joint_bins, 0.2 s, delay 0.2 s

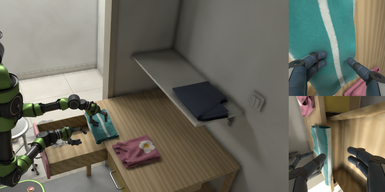R joints -49 -16 98 75 48 106, 479 -7 768, 83 5 -56, -56 -3 -83, 49, tips 0 -34 146, 12 32 147, -12 33 147. L joints -15 4 98 9 -34 169, 633 62 788, 45 -15 -88, 82 -32 47, 44, tips 0 31 145, 12 -30 147, -12 -30 146. Torso joints 547. Base. Camera 53 -1356 2104, 43 69 -58, 88 -46 10

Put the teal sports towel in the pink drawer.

133 133 118 115 127 140 125 128 125 128 128 131 128 128 130 128 128 128 128 128 128 128 98 128 128 128 128 128 128 128 128 128 128 128 128 128
